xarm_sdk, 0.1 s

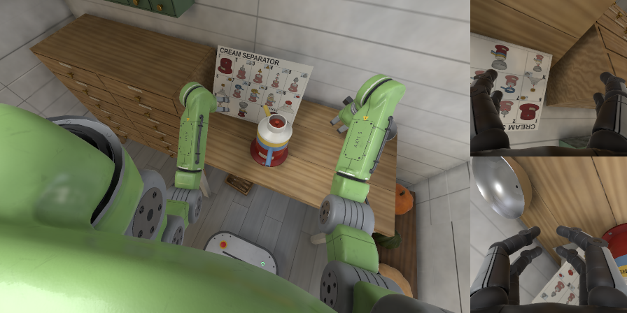R 667 -164 215, 47 -5 -88, -73 55 -41, 23, tips 18 -19 146, 18 20 146, -18 20 146, -18 -19 146. L 574 357 169, 59 26 -77, -40 92 0, 126, tips 19 83 141, 18 -83 141, -18 -83 141, -18 83 141. Base. Camera 94 27 765, 44 19 -88, 40 -92 0
right.set_servo_cartesian([667.2, -164.1, 214.8, -154.9, 12.8, -121.1])
right.set_gripper_position(155)
right.move_thumb(18.4, -19.3, 146.5)
right.move_index(18.4, 19.7, 146.3)
right.move_middle(-18.4, 19.6, 146.4)
right.move_ring(-18.4, -18.9, 146.2)
left.set_servo_cartesian([574.3, 356.6, 169.2, 179.7, 39.8, -156.8])
left.set_gripper_position(850)
left.move_thumb(18.6, 83.3, 140.9)
left.move_index(18.4, -83.0, 141.1)
left.move_middle(-18.4, -83.5, 141.1)
left.move_ring(-18.4, 83.1, 141.0)
base.move(0.0, 0.0, 0.0)

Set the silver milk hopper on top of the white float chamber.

right.set_servo_cartesian([667.3, -164.1, 231.0, -154.9, 12.8, -121.1])
right.move_index(18.4, 19.4, 146.3)
right.move_middle(-18.4, 19.0, 146.6)
right.move_ring(-18.4, -18.9, 145.9)
left.set_servo_cartesian([574.3, 356.6, 185.4, 179.7, 39.7, -156.8])
left.move_thumb(18.6, 83.5, 141.2)
left.move_index(18.4, -83.3, 140.8)
left.move_middle(-18.4, -83.8, 141.0)
left.move_ring(-18.4, 83.0, 140.7)
